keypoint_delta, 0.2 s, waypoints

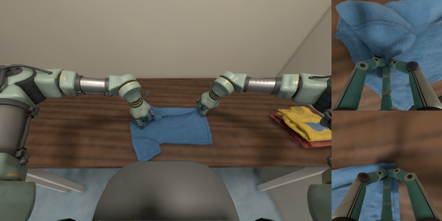R 209 458 467, -14 93 34, 76 32 -57, 3, tips 0 -8 146, 8 6 145, -9 5 146. L -104 459 376, 14 98 13, 97 -16 19, 2, tips 0 10 145, 9 -5 144, -6 -4 145. Base. Head 0 45. Camera 1285, 0 71 70, 100 0 0

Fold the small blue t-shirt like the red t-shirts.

R500500484475489521525511483t500483500i514508501m487508500 L500498494533494506467506494t500516502i513492502m483492501 B500500500 E500498
